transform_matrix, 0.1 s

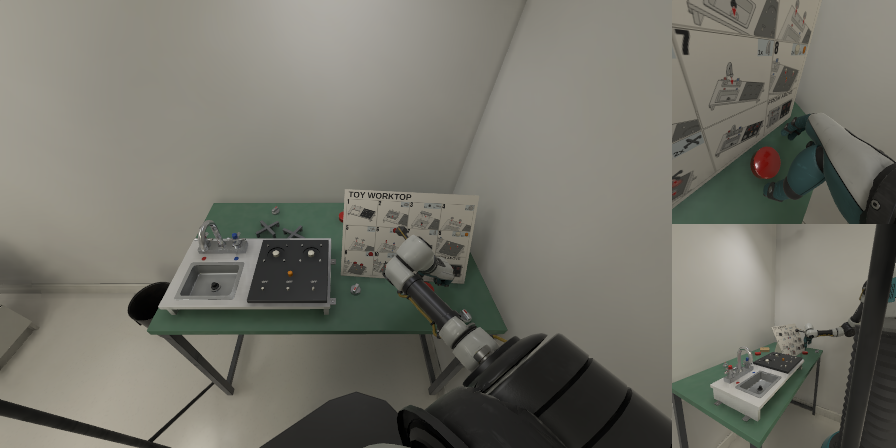R 319 -535 865, 0 0 -100, -21 -98 0, 78, tips 15 0 124, 23 93 126, 7 94 126, -10 40 66, -21 39 59. Base. Head -30 44. Camera 61 -47 1569, 62 -36 -70, -50 -87 0
matrix: 0.977 -0.212 0.000 0.319 -0.212 -0.977 0.002 -0.535 -0.001 -0.002 -1.000 0.865; gripper: 0.078; thumb: 0.015 0.000 0.124; index: 0.023 0.093 0.126; middle: 0.007 0.094 0.126; ring: -0.010 0.040 0.066; little: -0.021 0.039 0.059
base: 0.000 0.000 0.000
head: -0.525 0.767

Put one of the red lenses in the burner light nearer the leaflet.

matrix: 0.977 -0.212 0.000 0.319 -0.212 -0.977 0.002 -0.534 -0.001 -0.002 -1.000 0.854; gripper: 0.073; thumb: 0.015 0.005 0.124; index: 0.023 0.090 0.126; middle: 0.007 0.089 0.126
head: -0.523 0.767
